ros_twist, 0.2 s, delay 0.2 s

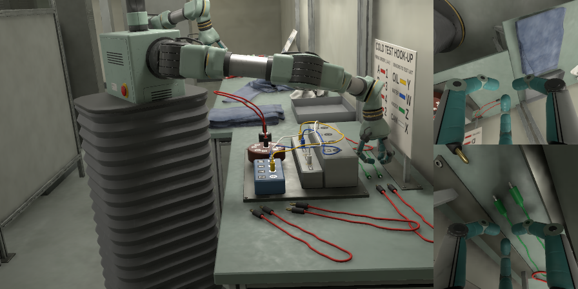R 590 -493 35, 11 -8 -99, 13 99 -6, 22, tips 0 -19 133, 17 10 133, -17 9 133. L 475 289 320, 26 5 -97, 33 94 13, 25, tips 0 21 133, 18 -11 133, -18 -10 132. Base. Camera -541 -1420 561, 48 83 -29, 85 -52 -8

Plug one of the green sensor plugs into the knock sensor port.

right_twist: {linear: {x: 0.000, y: 0.002, z: -0.033}, angular: {x: 0.00, y: 0.00, z: 0.00}}
right_gripper: {position: 0.017}
right_thumb: {thumb_x: 0.000, thumb_y: 0.017, thumb_z: -0.001}
right_index: {index_x: -0.019, index_y: -0.010, index_z: 0.000}
right_middle: {middle_x: 0.017, middle_y: -0.012, middle_z: 0.000}
left_twist: {linear: {x: 0.000, y: 0.000, z: 0.000}, angular: {x: 0.00, y: 0.00, z: 0.00}}
left_gripper: {position: 0.026}
left_thumb: {thumb_x: 0.000, thumb_y: 0.000, thumb_z: 0.000}
left_index: {index_x: 0.000, index_y: 0.000, index_z: 0.000}
left_middle: {middle_x: 0.000, middle_y: 0.000, middle_z: 0.000}
cmd_vel: {linear: {x: 0.000, y: 0.000}, angular: {z: 0.00}}
